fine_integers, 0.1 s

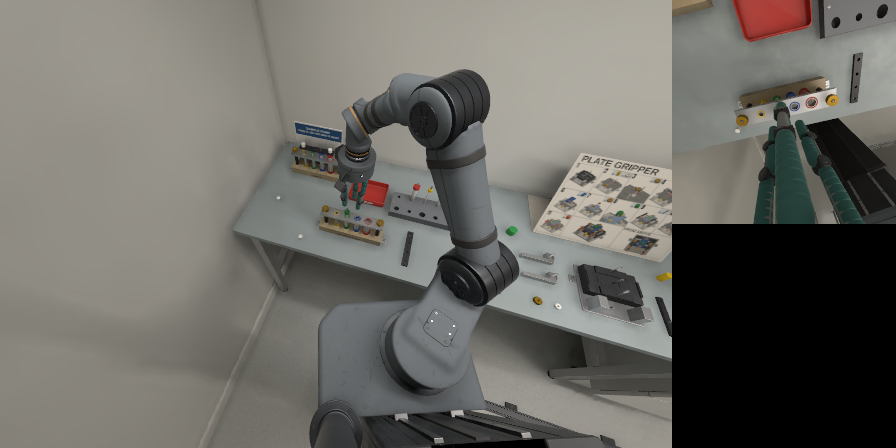R 508 89 176, 0 1 -100, 17 -98 -1, 36. Camera 9 166 826, 54 -3 -84, -5 -100 0
50812,8913,17634,-31215,-2749,53,3616

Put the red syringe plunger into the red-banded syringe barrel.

52615,4624,18034,-31233,-2751,114,4068
